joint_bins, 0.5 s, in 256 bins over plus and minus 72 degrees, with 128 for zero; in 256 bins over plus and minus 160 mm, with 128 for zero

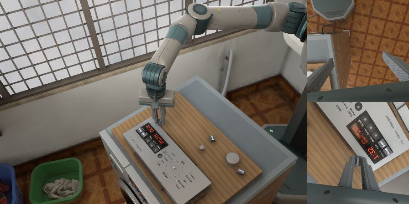R joints 104 33 -108 60 -74 88 -15, 757 -331 98, -1 1 -100, 64 -77 -1, 17. L joints 120 49 -90 110 -64 104 -116, 509 262 268, 0 0 -100, 0 100 0, 128. Torso joints 711. Camera 1179 242 1049, -37 -53 -76, -76 64 -8

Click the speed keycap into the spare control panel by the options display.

121 108 133 92 124 127 53 0 128 128 128 128 128 128 128 255 128
